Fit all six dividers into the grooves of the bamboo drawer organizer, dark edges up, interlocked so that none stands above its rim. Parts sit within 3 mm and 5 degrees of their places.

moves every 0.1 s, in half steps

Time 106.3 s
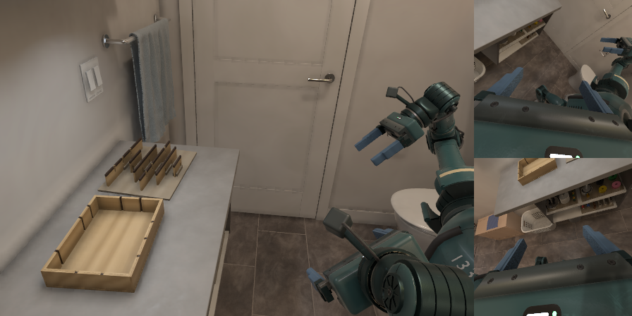C530 R581608438426566486501521598110e662619488 L544601346499558581586459531110e540631258

hold
R500496500 L500496500
R500486500e500486500 L500486500e500486500
R500474500e504472499 L500474500e501474499
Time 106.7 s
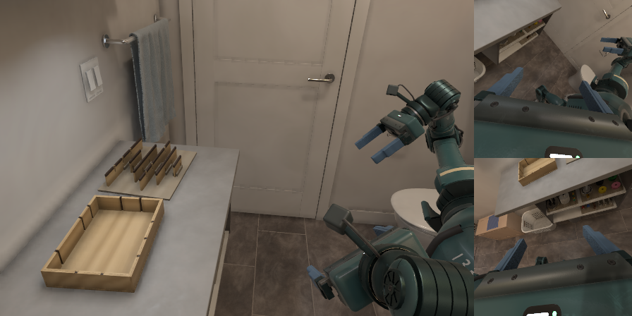C530 R581606438426566486501521598110e661618488 L544599346499558581586459531110e539630259

R500462500e503460500 L500462500e501462499
R500452500e491456503 L500452500e499454501
R500446500e483454505 L500446500e496448504
R500452500e490456504 L500452500e497454503
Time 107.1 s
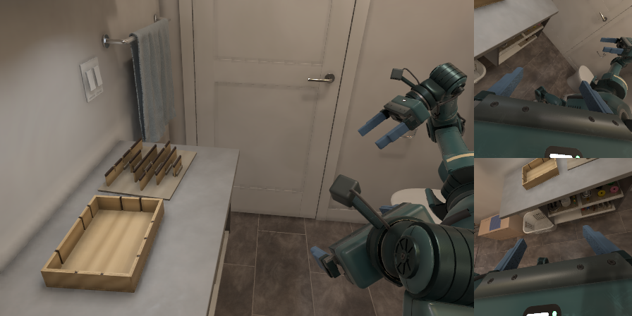C530 R581595438427566486501521598110e660609488 L544589346499558581586459531110e539620259

R500456500e499458501 L500456500e499458501
R500460500e501458499 L500460500e500460500
R500460500e500458500 L500460500e500458500
R500460500e500460500 L500460500e500460500
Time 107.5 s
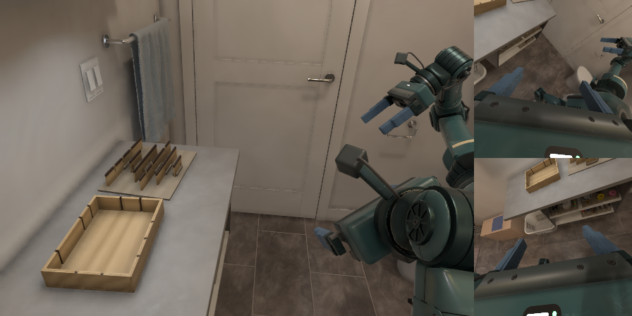C530 R581588438427566486501521598110e659600489 L544581346499558581586459531110e539611259

R500458500e499458501 L500458500e500458500
R500458500e501458499 L500460500e500458500
R500458500e501458499 L500460500e501458499
R500462500e503460500 L500460500e501460499
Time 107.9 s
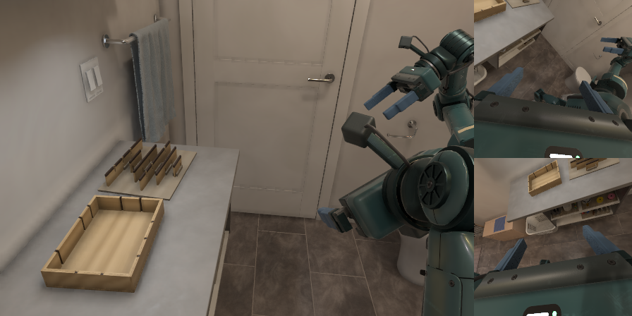C530 R581579438426566486501521598110e659591489 L544572346499558581586459531110e539602259

R500462500e501460499 L500460500e500460500
R500462500e503460500 L500462500e500462500
R500466500e513460496 L500468500e503466497
R500478500e521468494 L500478500e506474495
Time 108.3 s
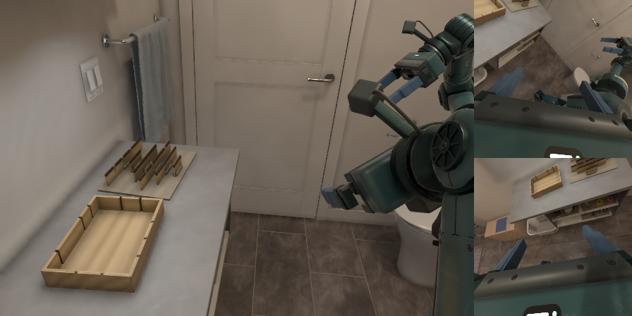C530 R581571438427566486501521598110e660583488 L544564346499558581586459531110e539594259

Re514484495
hold
hold
hold
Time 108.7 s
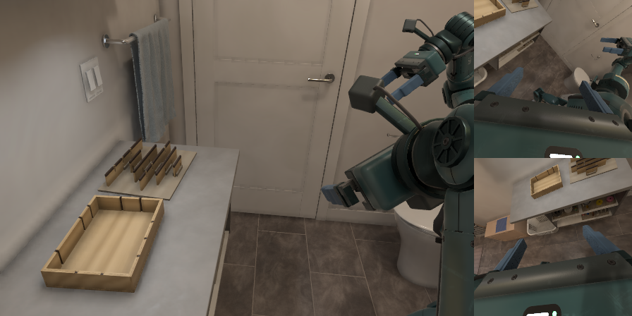C530 R581570438427566486501521598110e662581488 L544563346499558581586459531110e540592258

hold
hold
B501498504
B502494510
B504490517
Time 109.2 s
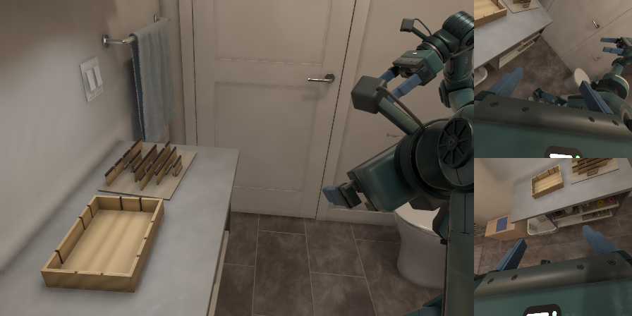C530 R580570438427566486500521598110e660581489 L544563346498558581585459532110e541592258

B506487523
B507484529
B509480535
B510477541
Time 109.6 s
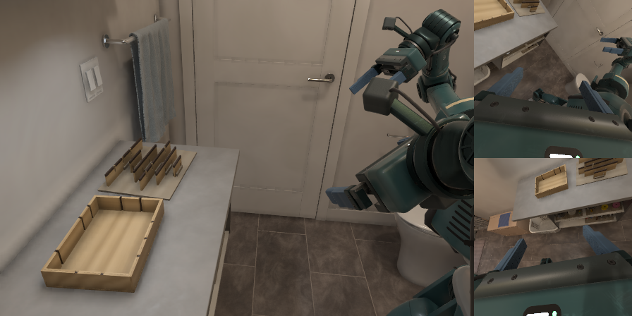C530 R571570442428566478490521597110e648581499 L545563346490558581582459540110e549592258

B512474546
B513472551
B514469556
B515467560
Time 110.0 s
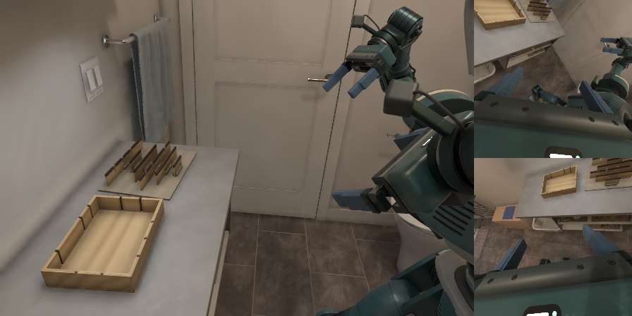C530 R556570445433566467475521594110e625581513 L545563346477558578574459553110e562592260

B517466562
B518464565
B518463567
B518462569
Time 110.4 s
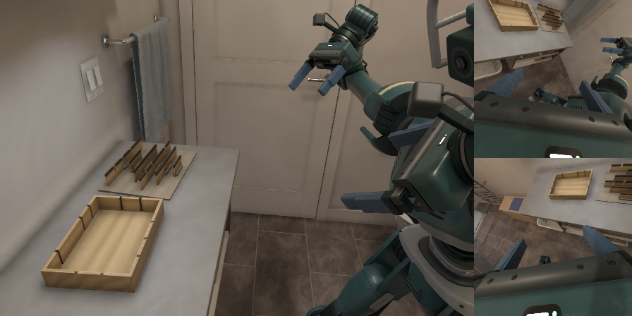C530 R537570446440566455457521588110e592581525 L546563347462558572563459566110e579592266

B518462569
B518462570
B518462569
B518463568
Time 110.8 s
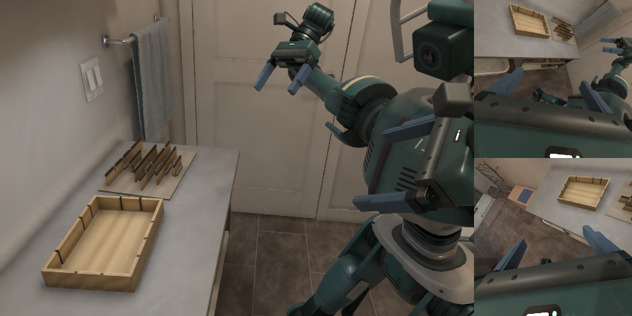C530 R518570443451566444440521577110e555581532 L547563348448558563548459578110e596592275

B518464566
B517465564
B516466560
B515469557
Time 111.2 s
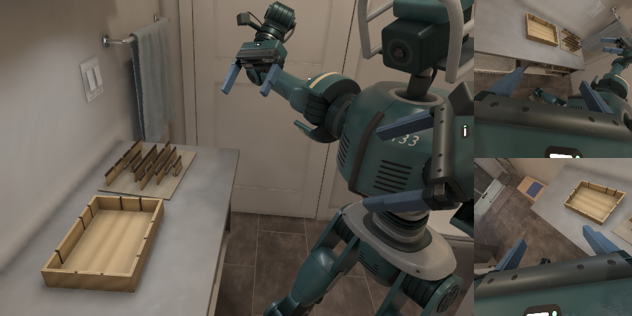C530 R501570436463566435426521564110e520581530 L547563348437558552532459585110e609592286

B513471553
B512474548
B511476543
B510479538
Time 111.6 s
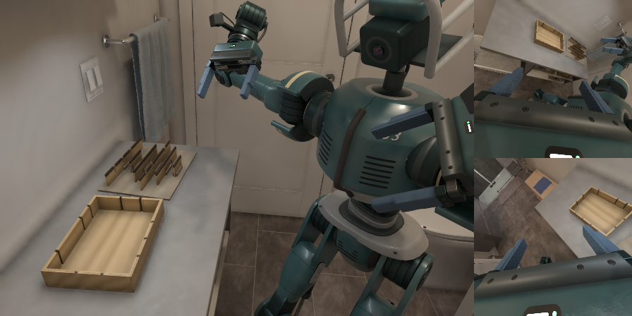C530 R491570430471566431419521554110e494581525 L547563349431558543521459589110e618592297

B508482532
B506485526
B504489519
B503493513
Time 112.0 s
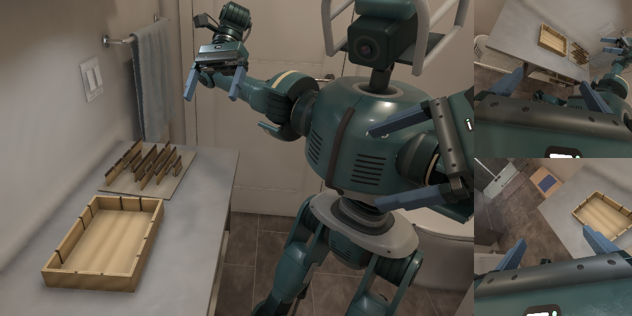C530 R484570425477566429414521547110e480581520 L547563349428558537514459590110e622592303

B501497506
hold
hold
hold
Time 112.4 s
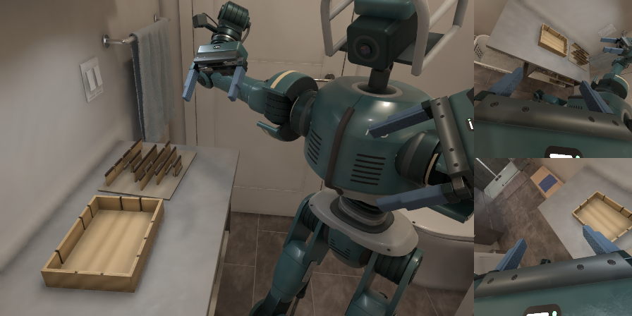C530 R484570425477566429414521547110e478581520 L548563349428558537513459590110e623592304

hold
R485510514503498500460
R469520532504496499460
R450532552506494500460
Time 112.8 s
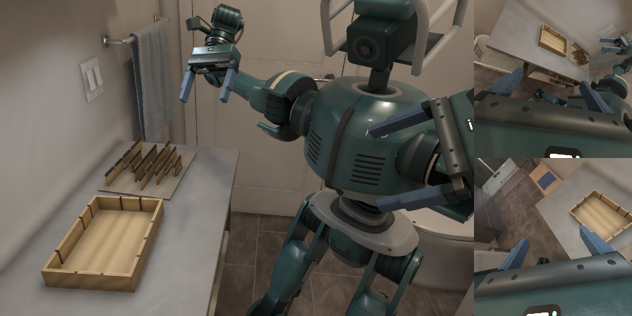C530 R479573429479568430413520546094e485582525 L548563349428558537513459590110e623592304

R436540566508492500460
R426546576510490502460
R421550580510490502460
R420550581513490502460e541512517
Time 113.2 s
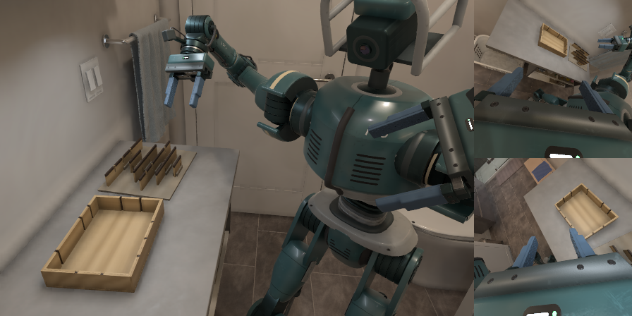C530 R465582444483572433411517541063e504584536 L548563349428558537513459590110e623592304

R420550581513490502460e521510508 Le497500500
R418550580511490503467e514506503
R420550578511490503500e504500502
R421554580514490503500e492498497
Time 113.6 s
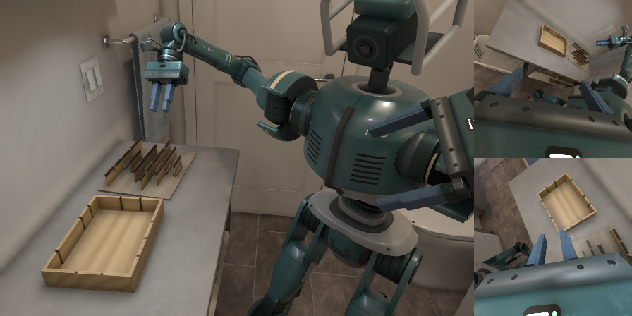C530 R448593461487577438407513536027e508586537 L548563349428558537513459590110e623592304

R418556580514490503500e483496494
R420556578513490505500e478494494
R421558577513490505500e469494491
R421562574513490505500e464496488
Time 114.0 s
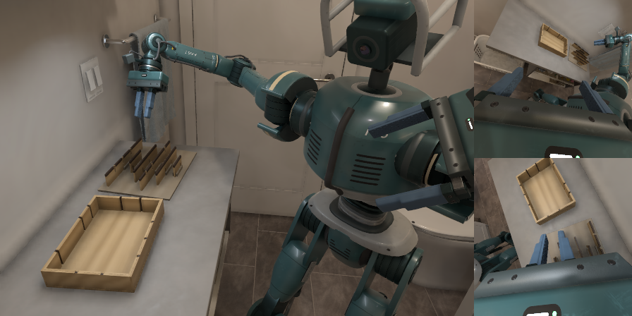C530 R431605478490582444405509529021e503585536 L548563349428558537513459590110e623592304

R421564574513490505500e459496483
R423570573513490505500e454498480
R427576569513490505500
R432582562513490505500
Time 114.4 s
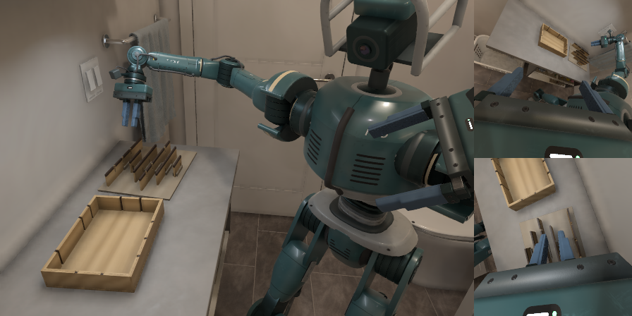C530 R414623496493587451402504522021e494585531 L548563349428558537513459590110e623592304

R435588556513492505500
R449592542510492505500
R465590527507494504500
R481568512
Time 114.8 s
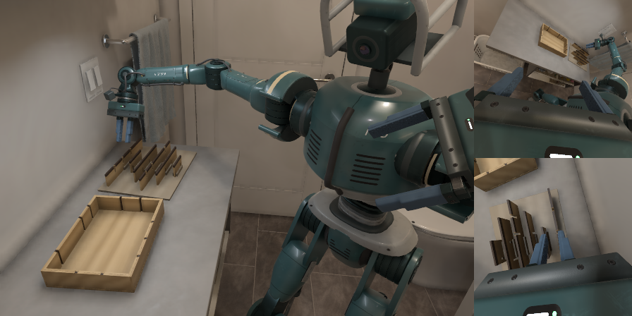C530 R405642505493590456401500516021e485585526 L547563349428558537513459590110e623592304

R493542501
R497520497
hold
hold
hold
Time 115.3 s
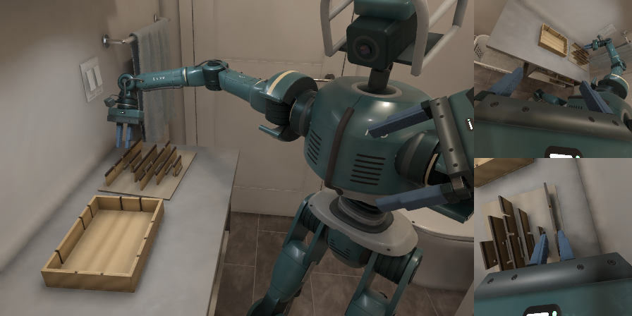C530 R405646505493590456401500516021e483585524 L548563349428558537513459590110e623592304

hold
R497520500504500499500
R493540498
R494550497504498499500
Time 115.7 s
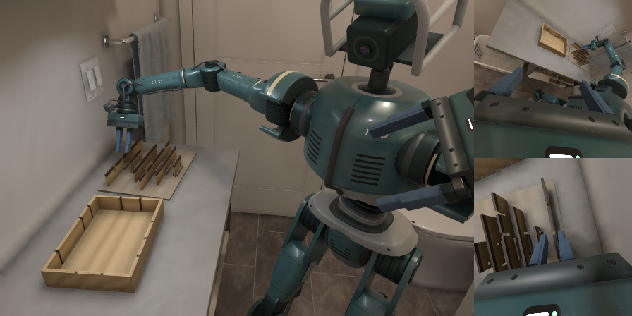C530 R404651504493591458401500516021e482585523 L548563349428558537513459590110e623592304

R497550500
R499542501501500499500
R499532501
R500518500
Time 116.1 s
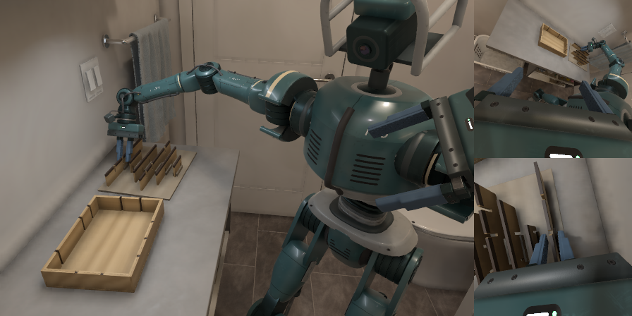C530 R404659505495591459401501516021e479586521 L547563349428558537513459590110e623592304

hold
hold
hold
R500500500
R500500500500500500479
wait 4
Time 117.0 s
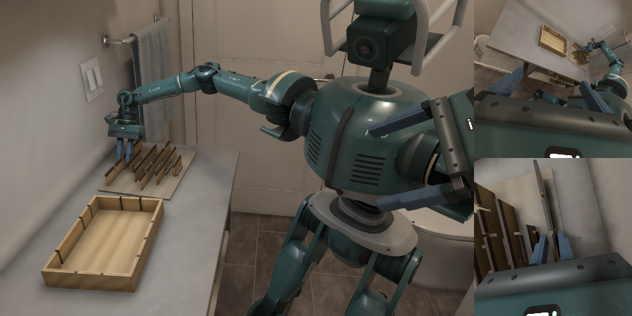C530 R404660505494591459401501516017e479586520 L548563349428558537513459590110e623592304

hold
hold
hold
R500496500
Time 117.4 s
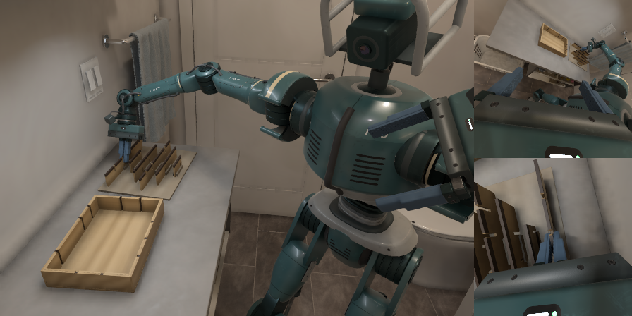C530 R404660505494591459401501516004e479586520 L548563349428558537513459590110e623592304

R500474500
R501448499
R503426497
R506416489
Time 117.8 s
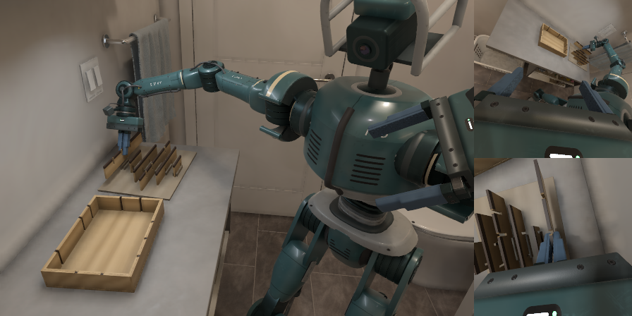C530 R404650504494591460401501516004e481585523 L548563349428558537513459590110e623592304

R517428448500498500500e522498520
R530450406500496500500e523502519
R535470379500494500500e518500513
R538486374e504500504
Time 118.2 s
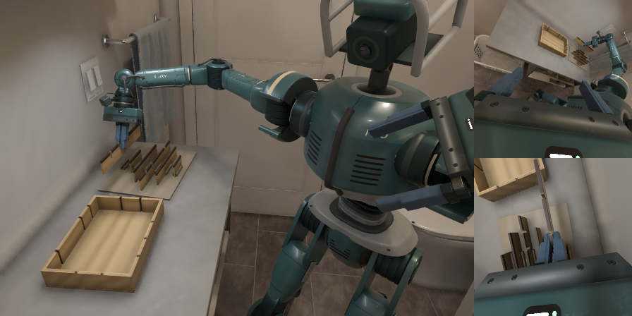C530 R409638487494591460401500514004e486585526 L548563349428558537513459590110e622592304

R538496371497496500500e493500496
R539500370497494500500e483502488
R539500370499494499500
R539500370499496499500
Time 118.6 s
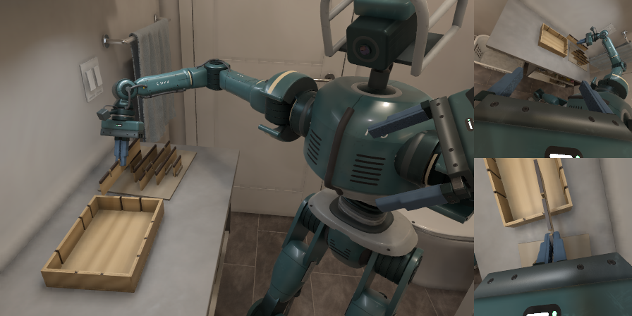C530 R417638460496591459401500510004e483585524 L548563349428558537513459590110e622592304

R538500371499496499500
R538500371499494499500
R538502371
R538506374499496501500
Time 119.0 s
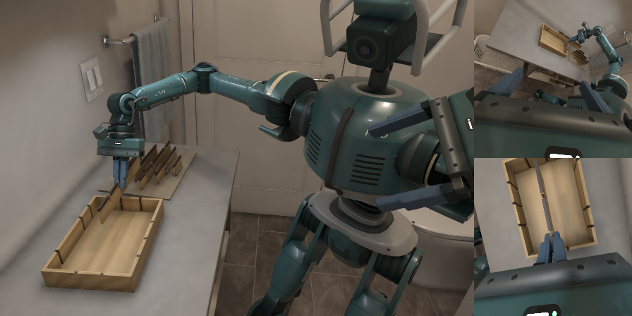C530 R426638432498591458400501507004e473585515 L547563349428558537513459590110e622592304

R536512381499496501500
R530520395e455502438
R518526434500498500500e471500461
R506528472
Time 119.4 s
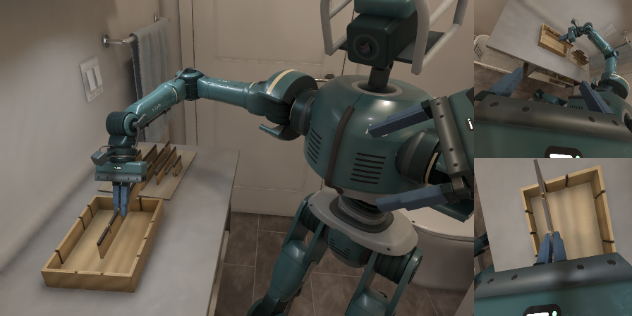C530 R432642410498591458400500505004e464586503 L547563349428558537513459590110e623592304

R500520494
hold
hold
R501500501
hold
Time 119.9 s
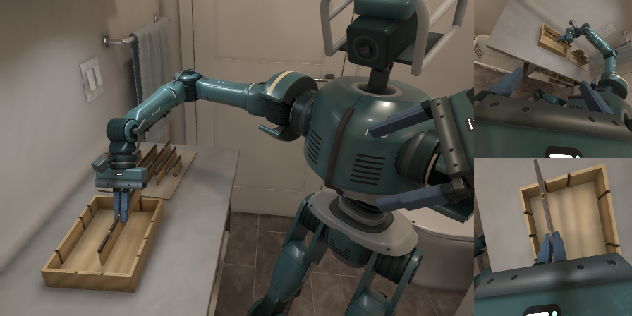C530 R432645409498591458400500504004e464587502 L548563349428558537513459590110e623592304

R499508499
R496514496
R496514496501498501500
R499510499
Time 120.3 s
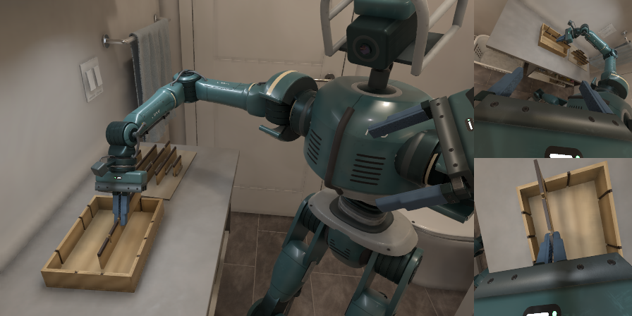C530 R432647409498591458400500504004e463587501 L547563349428558537513459590110e623592304

R500508500
R500508500
R500512500
R500516500
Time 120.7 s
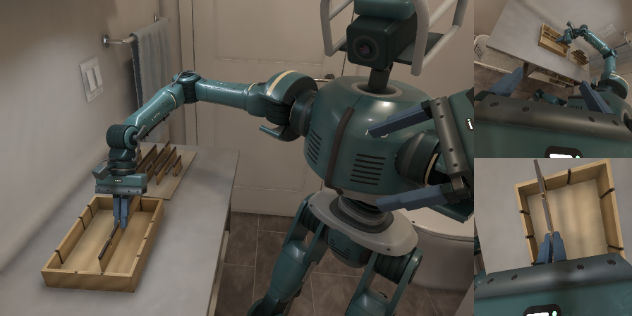C530 R432649409498591458400499504004e463588501 L548563349428558537513459590110e623592304

R500520500
R500526500
R499530501
R499532501
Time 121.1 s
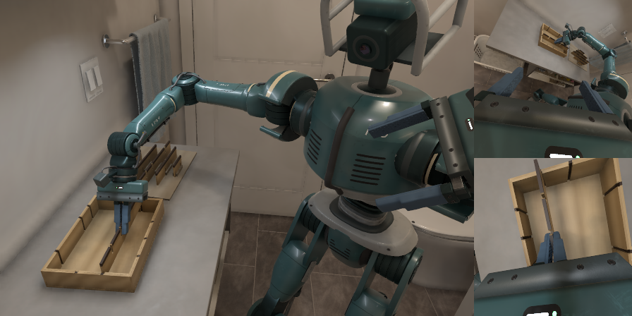C530 R432654409498591458400499504004e463589500 L548563349428558537513459590110e623592304

R500532500
R500528500
R500520500
R499510501500502500500
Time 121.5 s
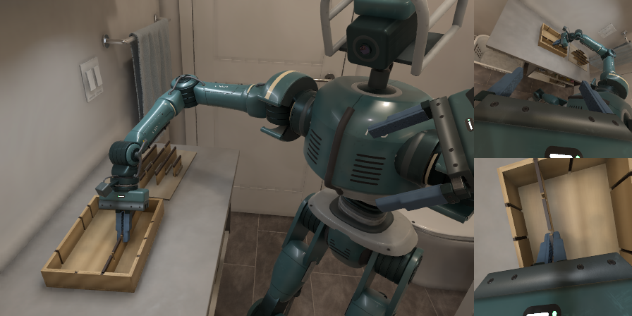C530 R432660409498591458400499503004e462590499 L547563349428558537513459590110e623592304

R500504500
R500504500
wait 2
R500504500500500500517
hold
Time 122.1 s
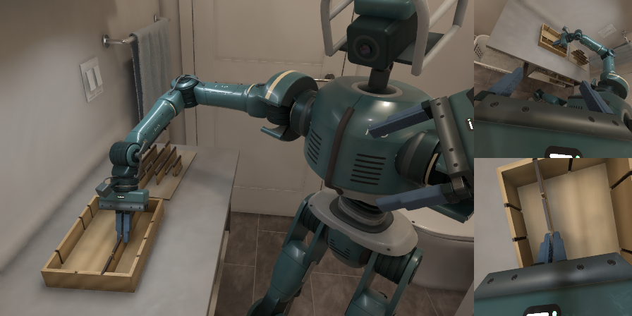C530 R432661409498591458400499504005e462590499 L548563349428558537513459590110e623592304

hold
hold
R500486500
R500464500
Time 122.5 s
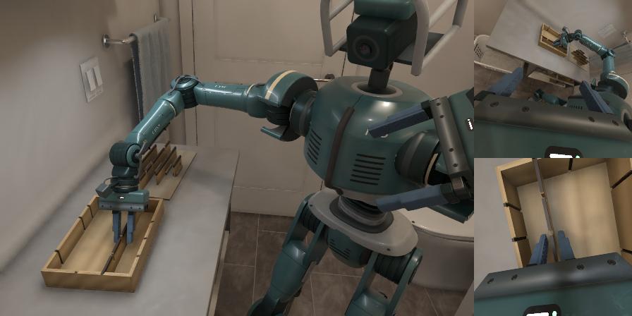C530 R432660409498591458400499504021e462590499 L548563349428558537513459590110e623592304

R500438508500510500500
R499420520499526499500
R498426535499542499500
R496448548499554501500
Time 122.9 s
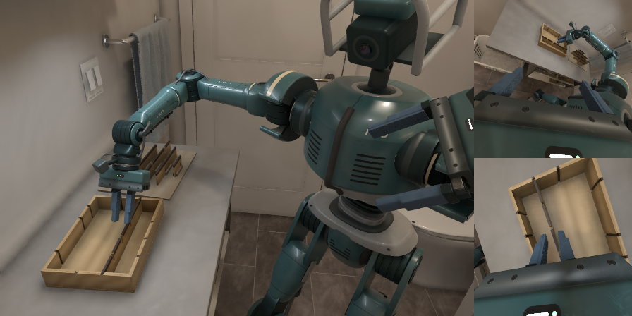C530 R431645413490590458402500522021e466587505 L548563349428558537513459590110e623592304

R493470556499562501500
R494482563499564499500
R495486565499564499500
R497490566500564500500
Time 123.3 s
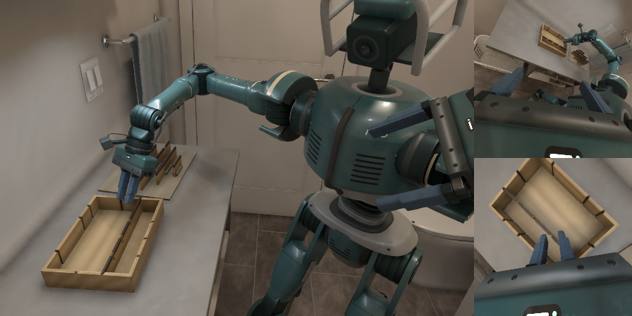C530 R430640424474590465419499558021e473585515 L547563349428558537513459590110e623592304

R495496568499566501500
R497500569499566501500
R498500571500566500500
R498500571500564500500e519502520
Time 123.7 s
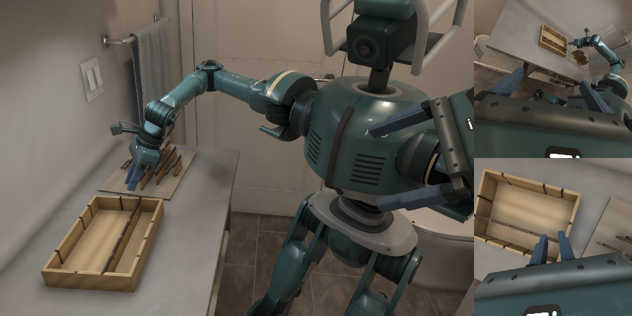C530 R429639439459589480455499589021e479584521 L548563349428558537513459590110e623592304

R498500571500564500500e516504517
R499500572500566500500e514502515
R501500571500566500500e511498512
R502502572501564501500e510500510
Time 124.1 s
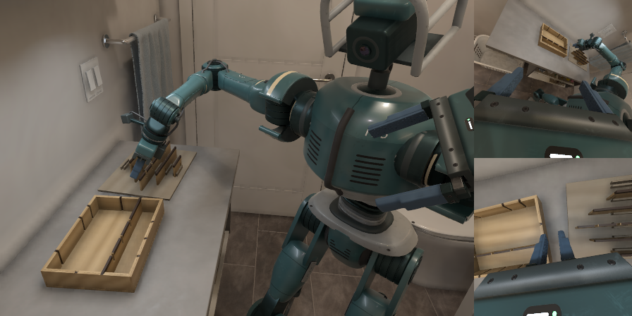C530 R429639454454589501502499600021e483585524 L547563349428558537513459590110e622592304

R502502572501564501500e508500509
R504500571501564501500e505500506
R504500571501564501500e506500503
R505502569501566501500e504500504
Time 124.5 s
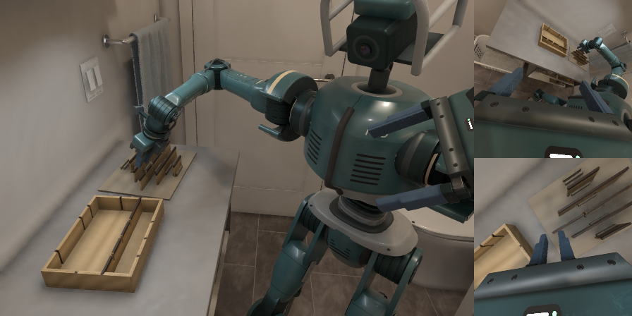C530 R429639472460588526553499585021e485585525 L548563349428558537513459590110e623592304

R505502569501566501500e503502503
R506502568501564499500
R508502567501564499500
R508504567503564500500
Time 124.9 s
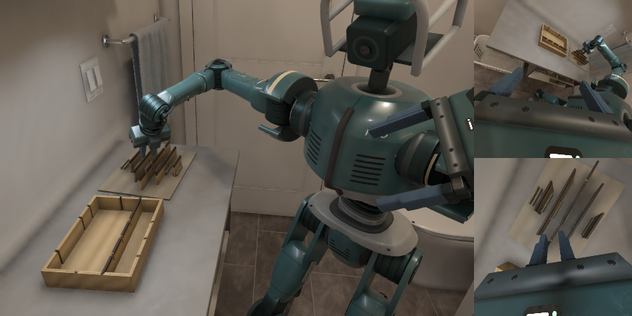C530 R430639485474587541583499556021e486585526 L548563349428558537513459590110e623592304

R508508567503564500500
R509510565501564499500
R509516563500562500500
R507526557503556500500
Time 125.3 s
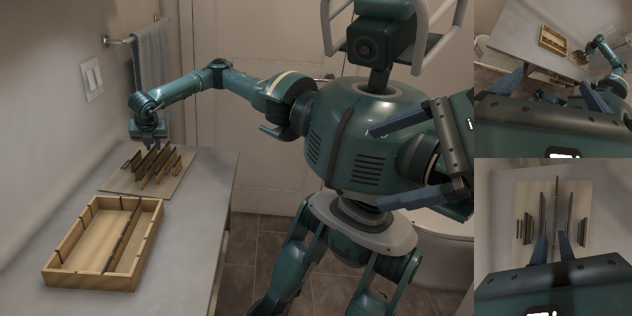C530 R432641499496587550599499511021e487584527 L548563349428558537513459590110e623592304

R506534544503544500500
R502536523500524500500
R500526508
R500512503500500500500
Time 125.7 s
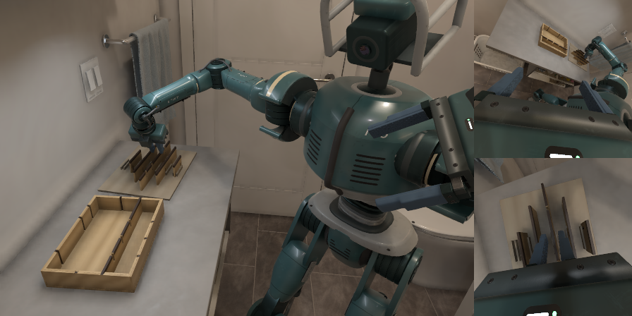C530 R433648507509586550599499484021e486584526 L547563349428558537513459590110e623592304

hold
hold
R497512497
R497526497499498501500
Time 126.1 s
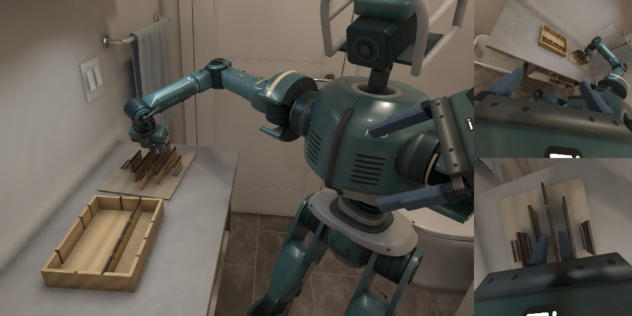C530 R433650507508586550599499484021e486584526 L548563349428558537513459590110e622592304

R496536498
R497536500
R500532500
R501524499
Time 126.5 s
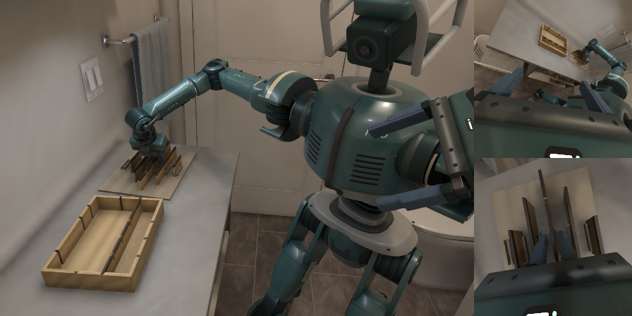C530 R432656507508586550599500485021e484584525 L548563349428558537513459590110e623592304

R500512500
R500504500
hold
hold
